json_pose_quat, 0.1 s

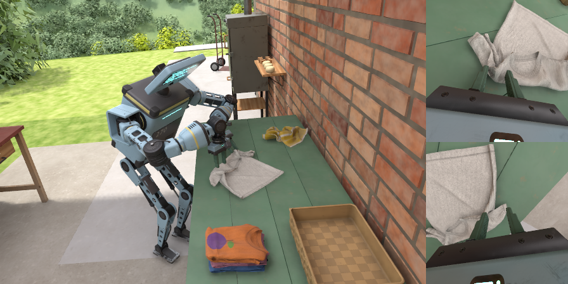R 559 -128 922, 1 -1 -100, -21 -98 1, 40. L 451 183 821, 74 -14 -66, -10 -99 10, 38. Base. Camera 1313 -1241 1717, -52 73 -45, 84 54 -9
{"right": {"position": [0.559, -0.128, 0.922], "rotation": [0.004, 0.994, -0.106, 0.005], "gripper": 0.040}, "left": {"position": [0.451, 0.183, 0.821], "rotation": [0.066, 0.911, -0.028, 0.406], "gripper": 0.038}, "base": [0.000, 0.000, 0.000]}

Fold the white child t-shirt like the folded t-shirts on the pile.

{"right": {"position": [0.557, -0.130, 0.922], "rotation": [0.004, 0.997, -0.080, 0.005]}, "left": {"position": [0.450, 0.185, 0.824], "rotation": [0.065, 0.916, -0.025, 0.394]}}
